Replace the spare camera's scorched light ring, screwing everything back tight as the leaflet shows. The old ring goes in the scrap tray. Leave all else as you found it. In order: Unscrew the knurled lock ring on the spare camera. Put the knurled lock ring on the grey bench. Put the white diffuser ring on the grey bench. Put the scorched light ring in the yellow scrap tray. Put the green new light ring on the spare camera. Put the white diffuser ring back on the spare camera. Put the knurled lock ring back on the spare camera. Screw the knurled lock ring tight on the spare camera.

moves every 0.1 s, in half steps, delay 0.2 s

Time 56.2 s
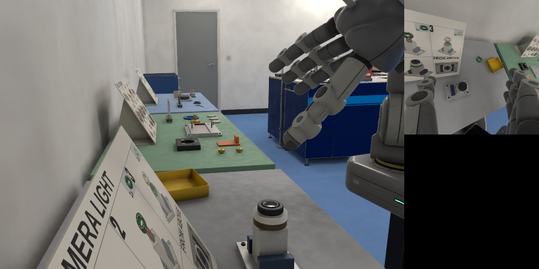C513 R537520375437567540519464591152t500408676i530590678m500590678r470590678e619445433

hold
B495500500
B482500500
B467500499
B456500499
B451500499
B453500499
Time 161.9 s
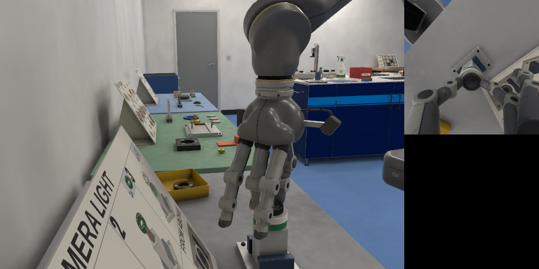C513 R531564384500600500426500433037t500469675i530597675m500529678r470596676e610455429

R498500501500598500500
R498500501500600500500
R500500500500600500500
R501500502500600500500
R501500502499598498500
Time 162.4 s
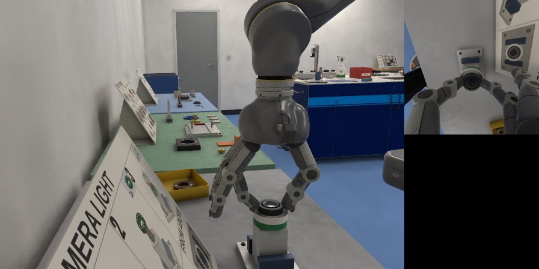C513 R531564384499600500403499524037t500469675i530594677m500529678r470595676e612455425

R500500500499596498500
R500500500500584500500
R501500502500568500500
R501500502500562500500
R500500500500562500500
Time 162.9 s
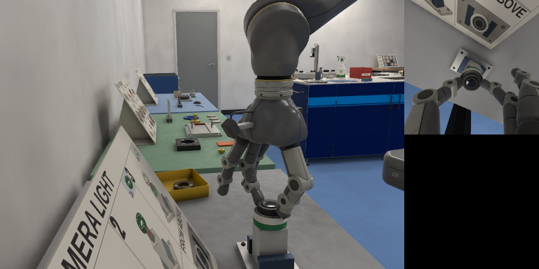C513 R531564384500600500462500592036t500469675i530594677m500529678r470595676e613455422

R500500500500560500500
R501500502500560500500
R501500502499562498500
R500500500499558498500
R500500500500536500500
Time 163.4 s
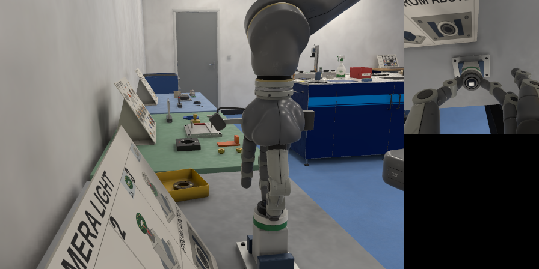C513 R531564384500600500514500599037t500469676i530594677m500529678r470595676e614456419

R502500499500514500500
hold
R503500500500502500500
hold
Rt500515496m500477493
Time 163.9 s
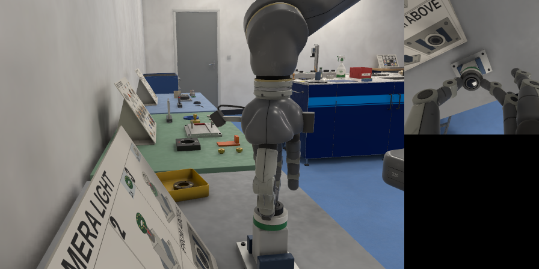C513 R530564384500600500535500594037t500469676i530594677m500529678r470595676e615456419

Rt500505499m500492498
Rt500499500m500501500
Rt500498500m500502500
Rt500497500m500503500
Rt500496500m500503500
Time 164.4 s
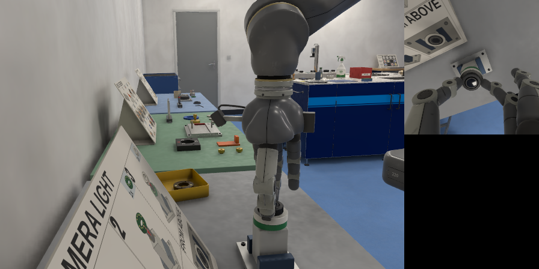C513 R531564384500600500535500594041t500467676i530594677m500531678r470595676e615456419

Rt500487500i500515492m500511500r500515492
Rt500481500i500517491m500519500r500517491
Rt500480500i500517490m500520500r500520487
Ri500516489r500515489
Ri500513490r500512491
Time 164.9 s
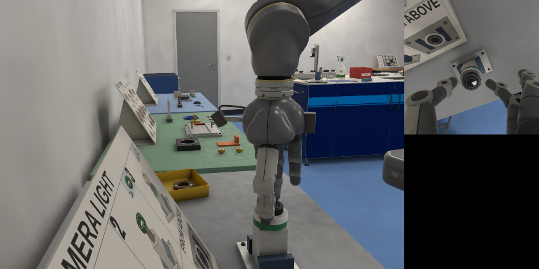C513 R531564384500600500535500593081t500447676i530613667m500552679r470614665e615456418

Ri500509493r500508494
hold
Rr500501499
R500498500i500502498
R500484500i500501499r500501499
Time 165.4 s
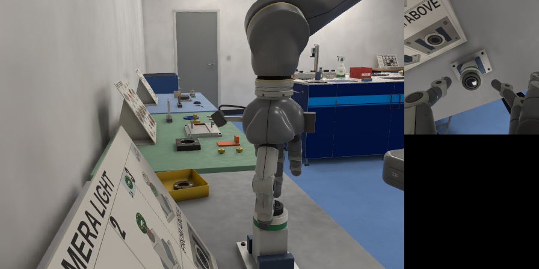C513 R531564384500600500535500593089t500443676i530624658m500555678r470624658e615456418

R500470500500500503500r500502498
R503462500505500515500
R506458500511502525500
R510454499513502531500
R511452501515502535500
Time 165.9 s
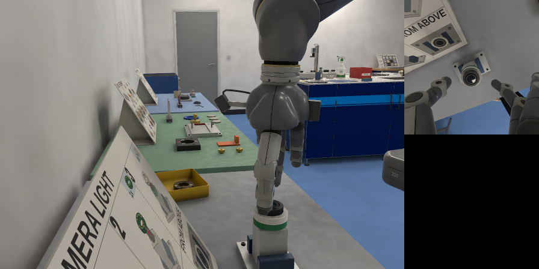C513 R531555385487599505536500593089t500442676i530624657m500555678r470623659e622452422

R510452502515502535500r500503497
R511452501515502535500
R511456501515502535500
R510458502515502532500
R510470502511502525500
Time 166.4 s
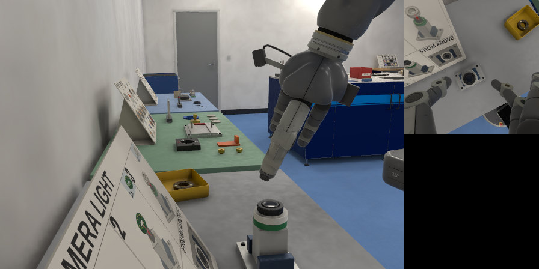C513 R533543385458589516537500593089t500442676i530624657m500555678r470622659e636447431

R506486500506502516500
R503496500504500507500
hold
hold
hold
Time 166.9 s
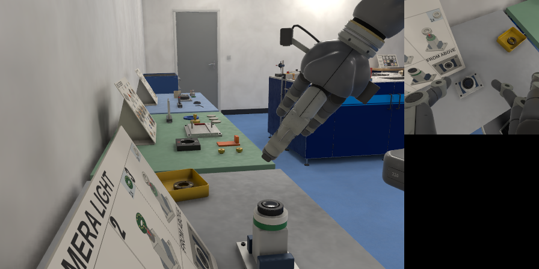C513 R534538386447582521538500592089t500442676i530624657m500555678r470622659e639446434

hold
hold
hold
hold
hold
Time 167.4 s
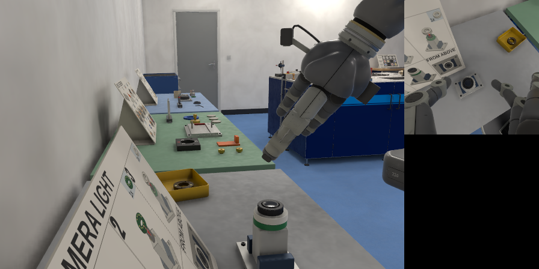C513 R535538386447582522538500592089t500442676i530624657m500555678r470622659e639446434

hold
hold
hold
hold
hold
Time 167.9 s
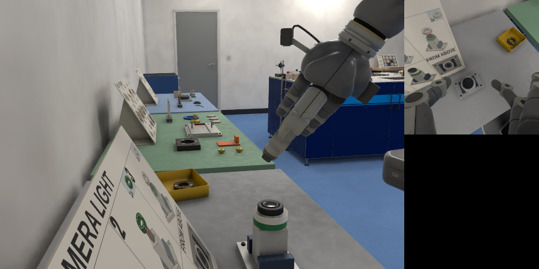C513 R535538386447582522538500592089t500442676i530624657m500555678r470622659e639446434

done
